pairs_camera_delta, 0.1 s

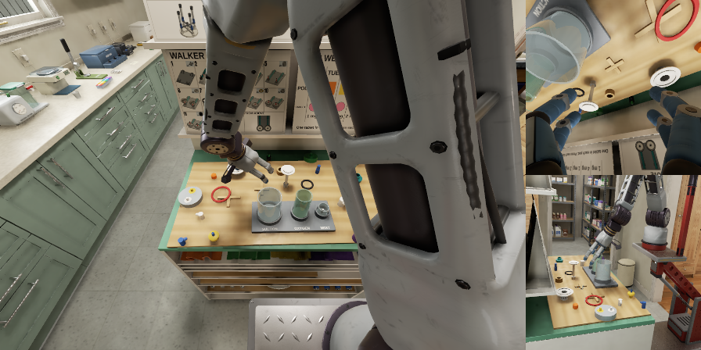R -33 -20 664, 27 29 92, -85 -39 37, 99, tips 18 -57 147, 18 57 147, -18 57 147, -18 -57 147. Base. Head 0 47. Camera 657, 0 -68 -73

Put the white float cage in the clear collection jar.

position x=-29 y=-29 z=+43 rotation rx=-5.0 ry=-6.2 rz=-2.3 grip=+1 thumb thumb_x=+0 thumb_y=+0 thumb_z=+0 index index_x=+0 index_y=+0 index_z=+0 middle middle_x=+0 middle_y=-1 middle_z=+0 ring ring_x=+0 ring_y=+0 ring_z=+0 | base forward=+0 left=+0 turn_left=+0.0
